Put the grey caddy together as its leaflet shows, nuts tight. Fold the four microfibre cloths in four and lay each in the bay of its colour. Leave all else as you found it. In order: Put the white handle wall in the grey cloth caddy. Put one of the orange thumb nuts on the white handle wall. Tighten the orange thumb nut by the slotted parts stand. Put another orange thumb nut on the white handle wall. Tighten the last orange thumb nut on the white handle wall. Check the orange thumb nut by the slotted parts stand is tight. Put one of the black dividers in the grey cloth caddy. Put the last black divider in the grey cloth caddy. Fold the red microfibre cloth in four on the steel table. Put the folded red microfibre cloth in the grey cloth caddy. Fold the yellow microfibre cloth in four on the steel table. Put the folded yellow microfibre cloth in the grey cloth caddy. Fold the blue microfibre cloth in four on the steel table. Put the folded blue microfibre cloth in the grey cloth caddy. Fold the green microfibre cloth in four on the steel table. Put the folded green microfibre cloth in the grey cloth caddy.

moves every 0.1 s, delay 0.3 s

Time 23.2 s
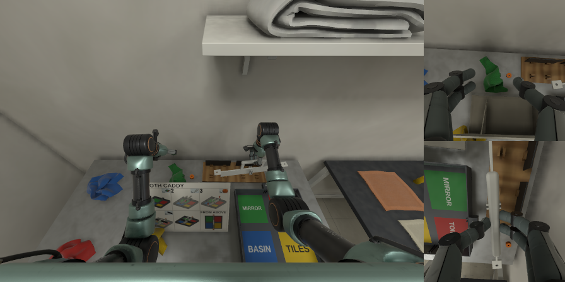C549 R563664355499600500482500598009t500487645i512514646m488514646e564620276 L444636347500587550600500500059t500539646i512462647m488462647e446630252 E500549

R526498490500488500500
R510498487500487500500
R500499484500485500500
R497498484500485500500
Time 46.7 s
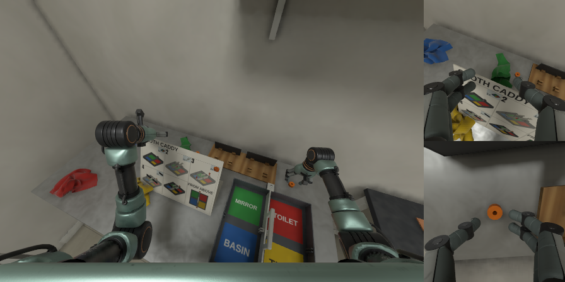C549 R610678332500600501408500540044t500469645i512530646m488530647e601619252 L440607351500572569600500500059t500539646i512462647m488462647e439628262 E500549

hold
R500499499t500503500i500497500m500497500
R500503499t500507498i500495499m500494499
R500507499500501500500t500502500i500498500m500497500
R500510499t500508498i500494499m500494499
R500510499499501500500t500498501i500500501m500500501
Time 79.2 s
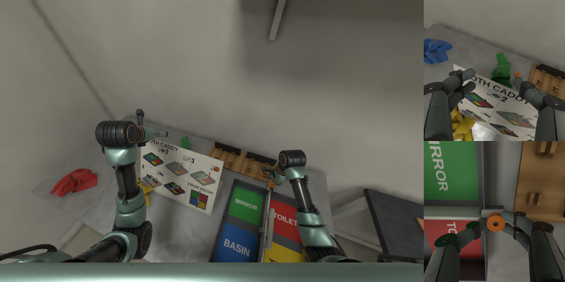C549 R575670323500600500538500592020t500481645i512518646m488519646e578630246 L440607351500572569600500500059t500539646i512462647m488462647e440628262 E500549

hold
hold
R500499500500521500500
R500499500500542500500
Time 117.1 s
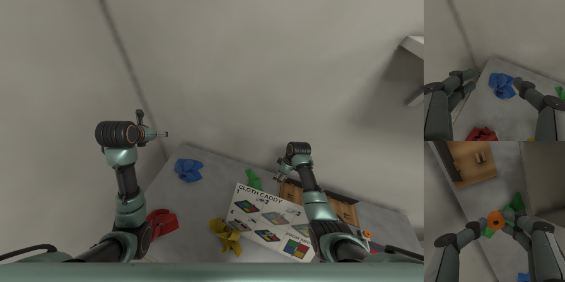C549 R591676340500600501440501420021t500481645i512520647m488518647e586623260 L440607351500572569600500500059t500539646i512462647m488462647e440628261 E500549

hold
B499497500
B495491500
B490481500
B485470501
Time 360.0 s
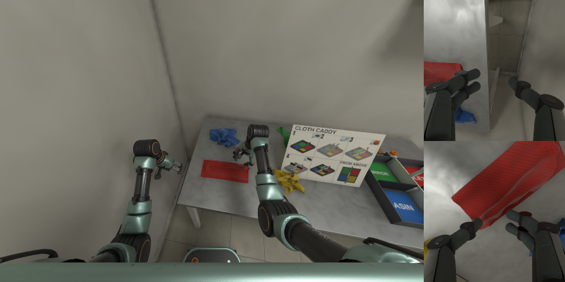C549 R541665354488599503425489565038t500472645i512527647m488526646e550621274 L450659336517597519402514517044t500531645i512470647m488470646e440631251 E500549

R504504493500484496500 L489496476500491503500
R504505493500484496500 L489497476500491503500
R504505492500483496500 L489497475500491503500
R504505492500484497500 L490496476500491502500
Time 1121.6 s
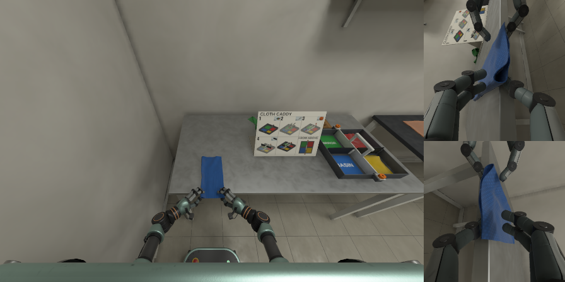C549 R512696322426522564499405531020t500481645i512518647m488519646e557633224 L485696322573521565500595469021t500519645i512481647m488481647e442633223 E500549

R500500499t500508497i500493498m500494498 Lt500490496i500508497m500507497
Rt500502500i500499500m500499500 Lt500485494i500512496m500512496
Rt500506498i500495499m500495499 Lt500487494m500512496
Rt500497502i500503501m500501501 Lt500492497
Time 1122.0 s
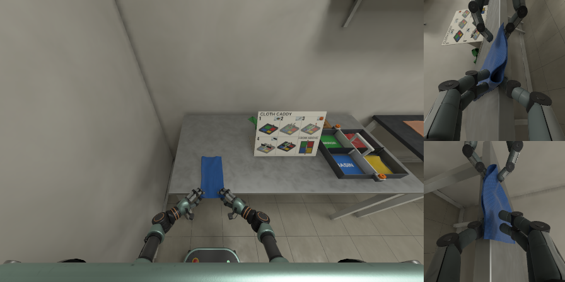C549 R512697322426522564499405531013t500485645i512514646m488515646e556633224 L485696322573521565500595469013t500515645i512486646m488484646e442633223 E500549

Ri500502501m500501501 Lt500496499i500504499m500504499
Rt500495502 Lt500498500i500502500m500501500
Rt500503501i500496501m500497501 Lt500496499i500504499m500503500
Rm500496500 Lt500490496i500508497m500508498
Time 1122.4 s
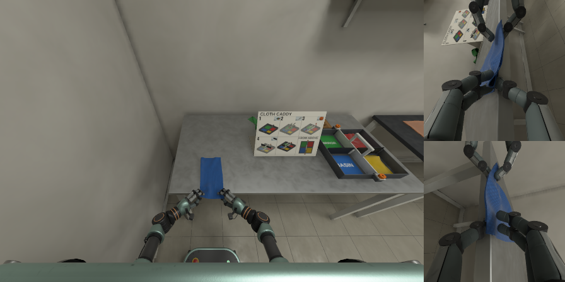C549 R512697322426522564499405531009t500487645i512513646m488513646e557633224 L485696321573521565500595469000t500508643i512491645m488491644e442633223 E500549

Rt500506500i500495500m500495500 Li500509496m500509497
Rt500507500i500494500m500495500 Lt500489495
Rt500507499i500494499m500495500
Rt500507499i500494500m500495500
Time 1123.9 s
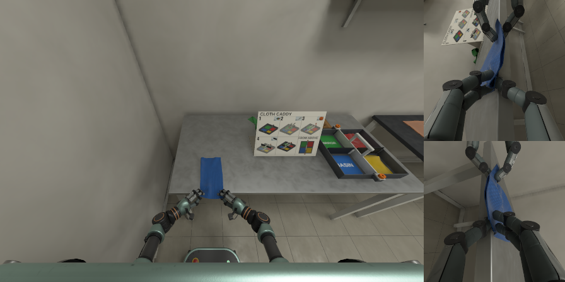C549 R512697322426522564499405531000t500490647i512505647m488507648e557633224 L485696322573521565500595469000t500507643i512492645m488491645e442633224 E500549

Li500503499
hold
hold
hold
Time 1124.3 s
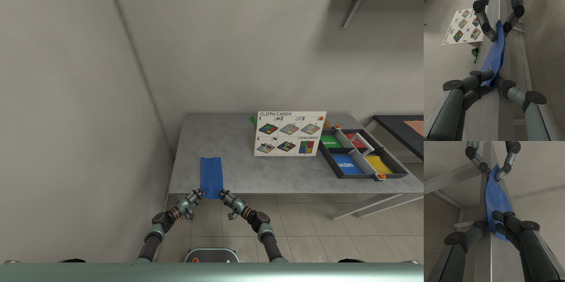C549 R512697322426522564499405531000t500490647i512505647m488507648e557633224 L485696322573521565500595469000t500508644i512492645m488491645e442633224 E500549

hold
R500491502497501501500 L501491501497500500500
R501481503494501501500 L501482502493500500500
R502472504491501501500 L501474503490499500500m500504499
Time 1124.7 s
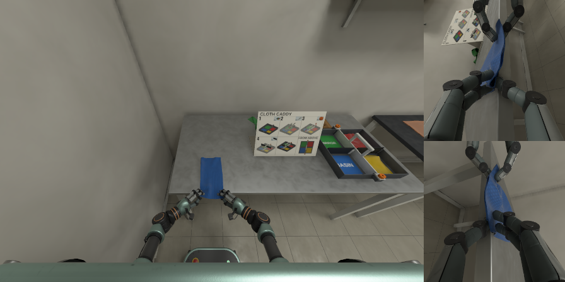C549 R512697322426522564499405531000t500490647i512504647m488507648e557633224 L485696322573521565500595469000t500508644i512491645m488491645e442633224 E500549

R502468504489500500500t500519491i500487494m500486494 L501469502488499500500m500503500
R503466503488500501500t500514494i500490496m500490496 L502466502488500500500
R503465502487500501500t500513495i500491497m500491497 L502466502487500500500m500503499
R502466502487500501500m500491496 L501467503487500500500i500504499
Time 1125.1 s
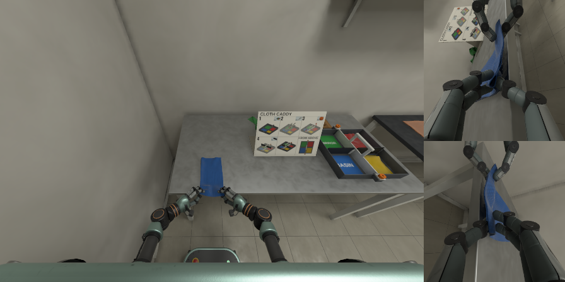C549 R513687323427529561500409542000t500490647i512505647m488507648e557632218 L485688323573529562500590457000t500508644i512491646m488491645e442632217 E500549

R500467503487500500500i500491496 L500466503487500499500
R500465503487500500500 L499465503487500499500
R500466503488500500500 L499467503488500500500
R500466502488500501500 L500466503488500500500
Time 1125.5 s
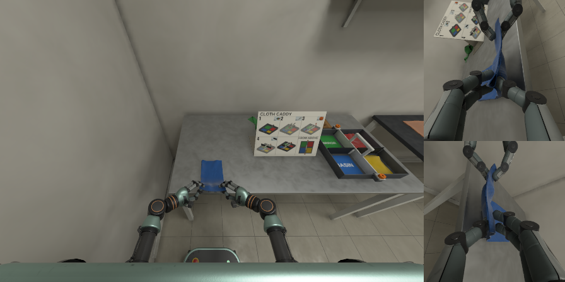C549 R514674324426539555500419558000t500490647i512505648m488507648e556631215 L486674324573540556500581442000t500508644i512492646m488492645e443631214 E500549

R500465503487500501500 L501465503487500499500
R500465503487500500500 L501466503487500499500
R500466503487500500500 L500466503487500500500
R500466501487500500500 L500465502487500500500
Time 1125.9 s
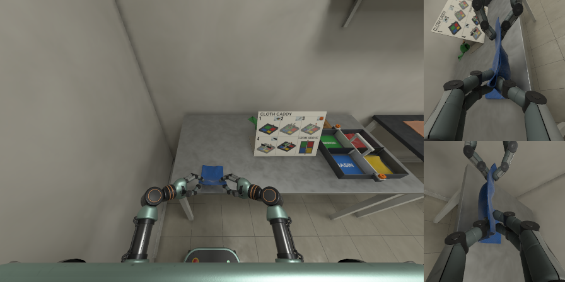C549 R514660325426548547500430572000t500490647i512505648m488507648e556632218 L486661325573549548500569428000t500508644i512492646m488492645e444632218 E500549

R500466499487500500500 L500465500488500500500
R500465497488500500500 L500466498488500500500
R500464496488500501500 L500465496487500500500
R500464495487499501500 L501464495487500499500
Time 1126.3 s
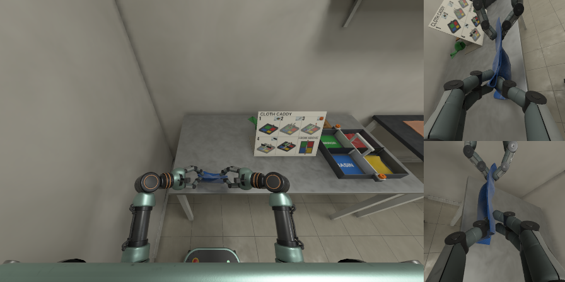C549 R514647326427557538500444583000t500490647i512505648m488507648e555633226 L486647326572557539501555417000t500508644i512492646m488492645e445633226 E500549

R500467494487499500500 L501466494487501499500
R500477488488499500500t500514494m500490496 L500476489488501500500t500494498i500505498m500504499
R499487481489500500500t500513494m500491496 L500487481489500500500t500495498i500504498m500503499
R499500474491500500500 L500500474491500500500
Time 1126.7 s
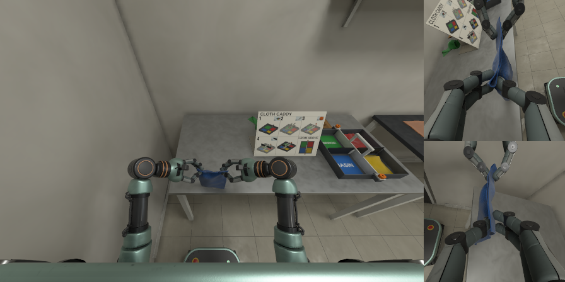C549 R514633324427562527500460592000t500490647i512505648m488507648e555633237 L486633324573563528501540408000t500508644i512492646m488492645e446633237 E500549

R500511473493500500500 L501510473493501500500i500504499
R500522481 L500521481
R500531491 L500531490
R500536498 L500536497
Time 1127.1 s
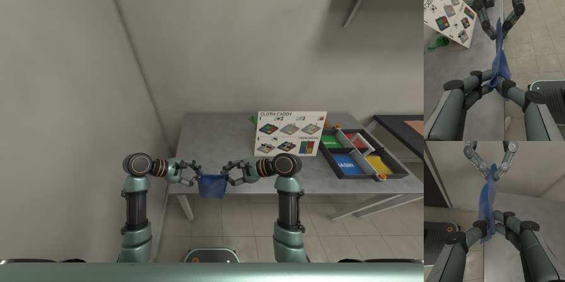C549 R514632315427565519500472596000t500490647i512505648m488507648e554633234 L486632315573566519501527404000t500508644i512492646m488492645e447633235 E500549

R500534502 L500535502
R500525513 L500526513
R500516525500500500500 L500517525
R500512534t500514494m500490496 L499512534t500495498i500505498m500504499
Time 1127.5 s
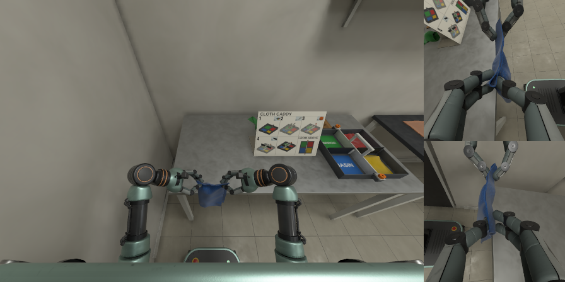C549 R514646313427565518500474596000t500490647i512505648m488507648e555633228 L486646313573566518500526403000t500508644i512492646m488492645e446633228 E500549

R500511536501500500500t500513494m500491496 L499511536i500504498m500503499
R500508535503500500500 L499508535502499500500
R500505534505500500500t500514494m500490496 L500505534505499500500i500505498m500504499
R500503534506500500500t500515493i500489495m500489495 L500503533506500500500
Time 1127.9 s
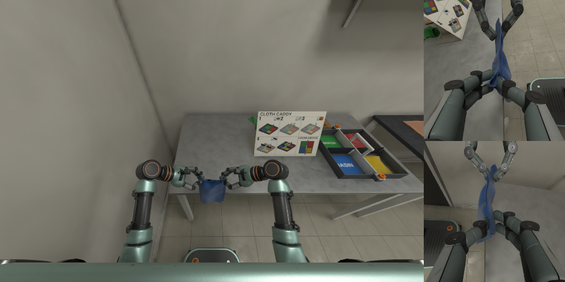C549 R514652325426565518500474596000t500490647i512505648m488507648e556633238 L486652325573566518500526403000t500508644i512492646m488492646e444633238 E500549

R500504533506501499500t500514494i500490496m500490496 L500504533506500500500i500504498m500503499
R500506534506501499500t500513494i500491496m500491496 L499506535506499500500
R500508534506500500500 L499508535506499500500
R500509534506500500500t500514494m500490496 L500509534506500500500t500493497i500506498m500504498
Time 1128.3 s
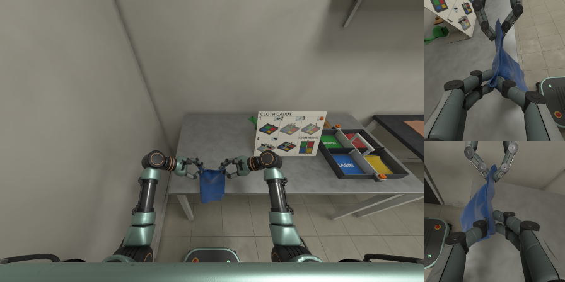C549 R514654340426564522500467594000t500490647i512505648m488507648e557631249 L486655340573564522500532405000t500508644i512492646m488492646e443631249 E500549

R500510533506501500500t500515493i500489495m500489495 L500510533506500501500t500492497i500507498m500506498
R500511532506501500500t500517492i500488494m500488495 L500512532506499501500t500491496i500508497m500507497
R500513531506500500500t500518491i500487494m500486494 L499513531506499500500t500489495i500510496m500508497
R500514531506500500500t500520490i500486493m500485493 L499515531506500500500t500487494i500511495m500510496
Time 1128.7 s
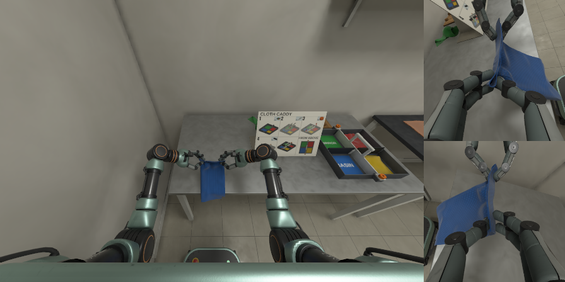C549 R513658354426562527500460591000t500490647i512505648m488507648e557629259 L485659354573563527500539408000t500507644i512492646m488492646e442629259 E500549

R500514530505501500500t500521489i500485492m500484492 L499515530506500500500
R501512526505501500500m500484493 L500512525505499500500t500487493i500512495
R501509519504501499500i500485493 L500508518504499500500m500510495
R501504509t500519491i500487494m500486494 L500504509t500489495i500510496m500509496
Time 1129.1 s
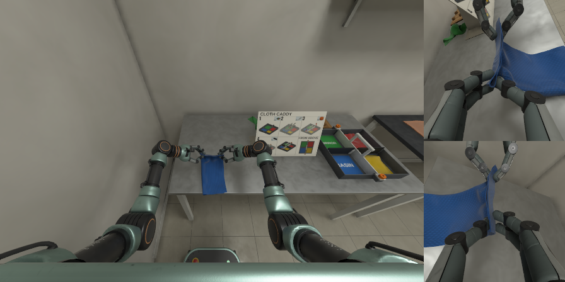C549 R513664366426559531500453588000t500490647i512505648m488507648e557625267 L485664366573561531500546411000t500507644i512492646m488493646e442625267 E500549

Rt500514494i500490496m500490496 L500500502501500501500t500494497i500506497m500505498
R500499498t500513495i500492497m500491497 Lt500495498i500505498m500503499
Rm500491496 L500498498
Ri500491496
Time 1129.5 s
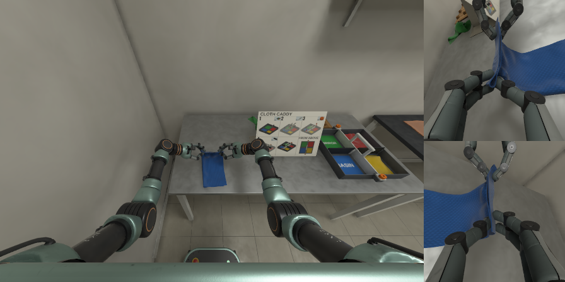C549 R514667373427559534500450586000t500490647i512505647m488507648e558622274 L485668373573559534501550413000t500507644i512492646m488493646e442622273 E500549

hold
hold
hold
hold
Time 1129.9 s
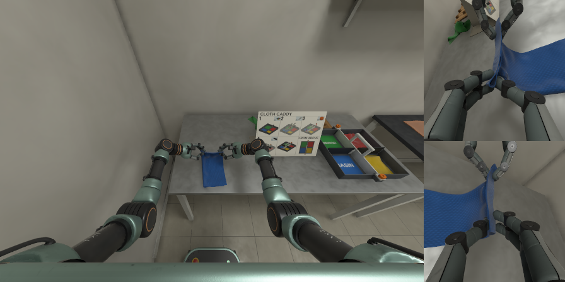C549 R514667373427559534500450586000t500490647i512505648m488508648e557622274 L485668373573559535500550413000t500507644i512492646m488493646e442622273 E500549

R500502494503500500500 L501502492503500500500
R501506490506499500500 L502505485506500500500
R502510485508499500500 L503509479508500500500
R504511483510500500500 L503510476510500499500
R504513479510500500500 L503512475510500499500
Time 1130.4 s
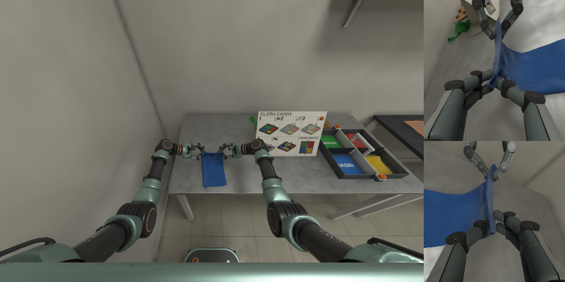C549 R514668372427558535500448585000t500490647i512505648m488508648e558623271 L485669371573559536500552414000t500507644i512492646m488493646e442624269 E500549

R503515477509500500500 L503514474509500500500
R503516476508500500500 L503515474509500500500
R503516475508500500500 L503516474508500500500
R503517474509500500500 L503517474509500500500
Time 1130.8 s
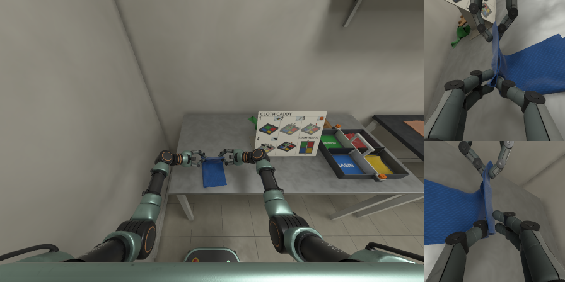C549 R515672366426554541500438579000t500490647i512505648m488508648e558627264 L486672364573554542501561421000t500507644i512492646m488493646e443628260 E500549

R503517474510500501500 L503517475509500500500
R503517475510500501500 L502518475509500500500
R503518475509500500500 L502518475510500500500
R502518474510500500500 L502517473510500500500
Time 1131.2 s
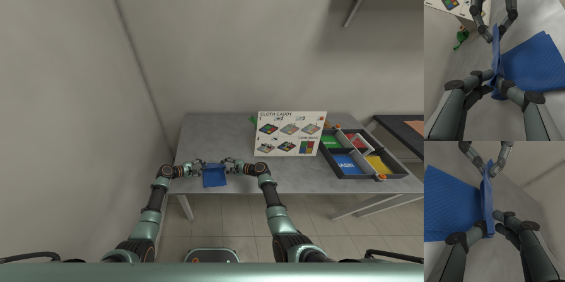C549 R516680356427548548499428570000t500490647i512505648m488508648e559631249 L488680352573548549500572430000t500507644i512492646m488493646e444632245 E500549

R501516474510500500500 L501516474510500500500
R500513478508500500500 L501513477509500499500
R500509484506500500500 L500509483507500499500
R500505491504500500500 L500504491
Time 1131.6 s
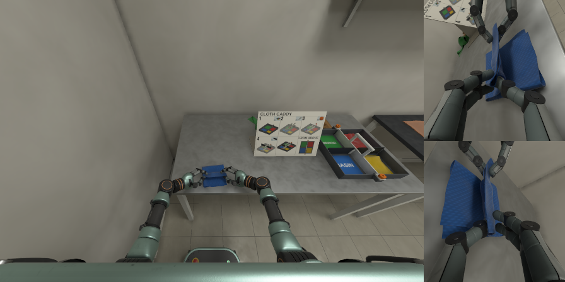C549 R517688346426540554500419559000t500490647i512505648m488508648e560633239 L489687342573541555500580440000t500507644i512492646m488493646e445633235 E500549

hold
L500500499
hold
L500499499
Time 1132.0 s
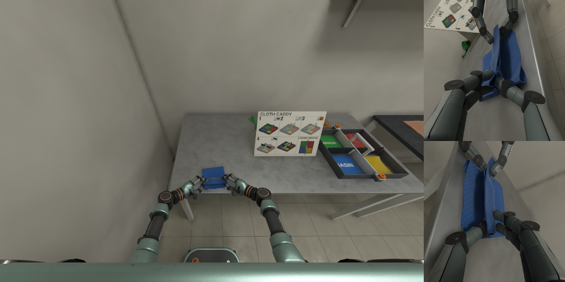C549 R517691341426536557500415553000t500490647i512505648m488508648e560633237 L489691337573536559501585447000t500507644i512492646m488493646e445633233 E500549

hold
R500499498 L500499498
R501499496 L501499495
R501499495 L502499491
R502499494 L502499490
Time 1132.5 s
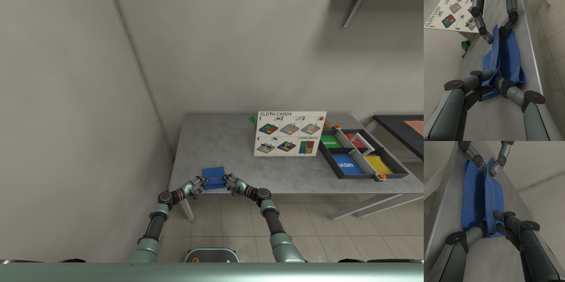C549 R517691341426536557500415553000t500490647i512505648m488508648e560633236 L489691337573536558501585447000t500507644i512492646m488493646e445633232 E500549

R502499494 L502499490
R502499495 L502499491
R502499497 L502499492
R501499498
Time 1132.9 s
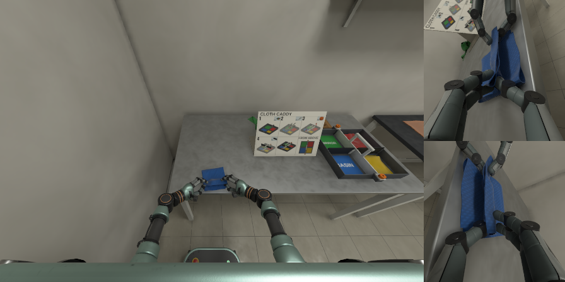C549 R518691339426536557500415553000t500490647i512505648m488508648e561633234 L489691334573536558501585447000t500507644i512492646m488493646e445633229 E500549

hold
hold
R499492502498500500500 L499492503498500501500
R499485505496500500500 L499484507496500501500
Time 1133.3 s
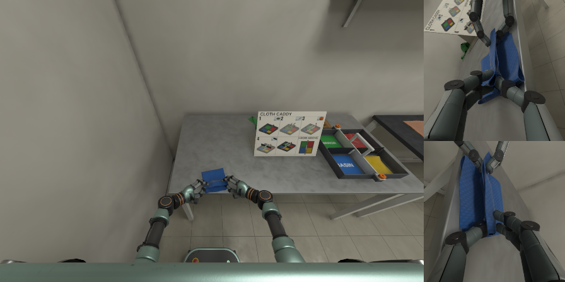C549 R518691338426536557500415553000t500490647i512505648m488508648e561633234 L490691332573536558501585447000t500507644i512492646m488493646e446633227 E500549

R499478509494500500500 L498476510494500500500
R498475511492500500500 L498473513493500500500
R498475514492500500500 L497474518491500500500
R497478517492500500500 L497477520491501500500
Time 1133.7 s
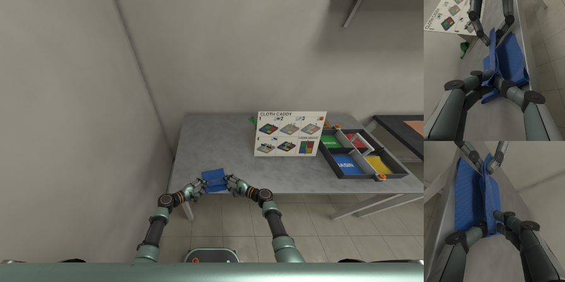C549 R518687339426538556500417556000t500490647i512505648m488508648e561633234 L490687334572539557500583444000t500507644i512492646m488493646e446633228 E500549

R497479520491500500500 L497478523491501500500
R497479521491500500500 L497479524490500500500
R497480521491500500500 L497480525490500500500
R497481520491500500500 L497482524491500500500
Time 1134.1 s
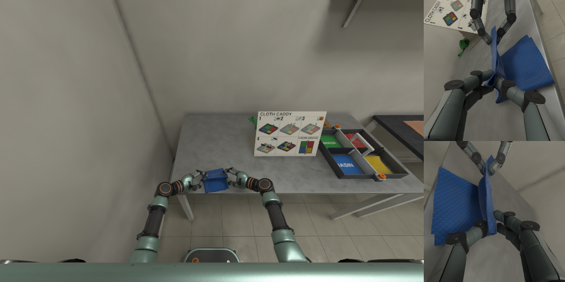C549 R517679345426543552500423564000t500490647i512505648m488508648e560633238 L489678340573544552500576435000t500507644i512492646m488493646e446633232 E500549

R496483522490500500500 L497485526491500500500
R496486524490500500500 L496486528490500500500
R495488524490500500500 L496488528490500500500
R495488525491500500500 L496488529491500500500
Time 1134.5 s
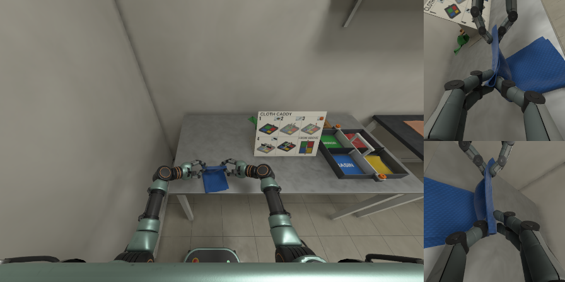C549 R516671354426551545500433575000t500490647i512505648m488508648e559631250 L488670351573552545500565424000t500507644i512492646m488493646e444632248 E500549

R496490525492500499500 L496492529493500500500
R497494525493500499500 L497495528495500500500
R498496521495500500500 L498497523496500500500
R499497516497500500500 L499497518
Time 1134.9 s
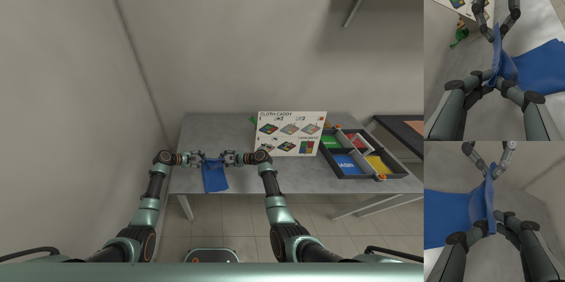C549 R514666364426556537500444583000t500490647i512505648m488508648e558626264 L486666363573557538500555416000t500507644i512492646m488493646e442627263 E500549

R500498508 L499498509499500501500
hold
L500498498
hold
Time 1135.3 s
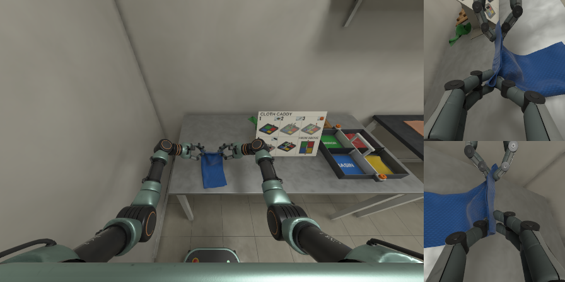C549 R513665372427559533499450587000t500490647i512505648m488508648e557622273 L485665372573559535500550414000t500507644i512492646m488493646e442622272 E500549

hold
hold
R500500498503500500500 L501500496503499500500
R501501495505500500500 L502501491506499499500
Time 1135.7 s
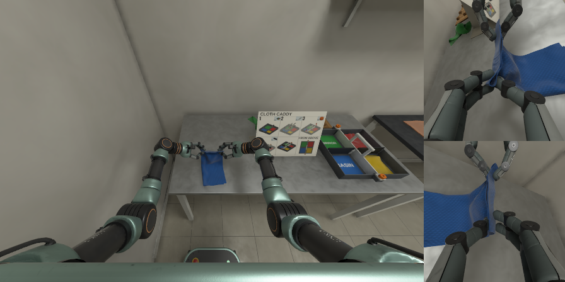C549 R513665373427559534499450587000t500490647i512505648m488508648e557622274 L485665373573559534500550414000t500507644i512492646m488493646e442622273 E500549

R503502492508500501500 L503503485508500499500
R504502491510500501500 L503503482509500499500
R503506484509500500500 L503505478509500500500
R502507476508500500500 L502508474508500500500
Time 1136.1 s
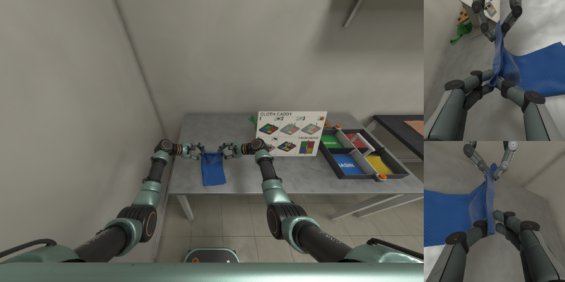C549 R513666372427558536499446584000t500490647i512505648m488508648e558624270 L486666370573557538501555416000t500507644i512492646m488493646e442625267 E500549

R502508471508501500500 L502509471508500500500
R502509471508500500500 L502509471508500500500
R502512473508500500500 L503511473508500500500
R503515475508500500500 L503515475508500500500
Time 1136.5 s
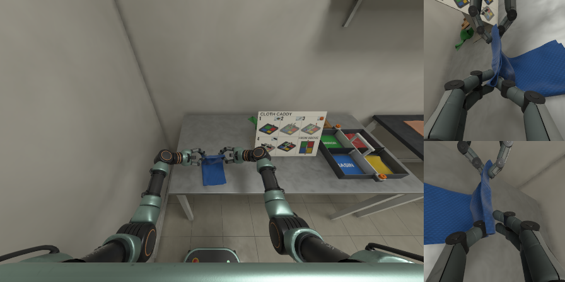C549 R515668365426552543500436577000t500490647i512505648m488508648e558629258 L487668362573552544501564423000t500507644i512492646m488493646e443630254 E500549

R503518476508500500500 L503518476508500499500
R502519477508500501500 L502519477508500500500
R501521478508500501500 L502521478508500500500
R501522481508500500500 L501522481508500500500
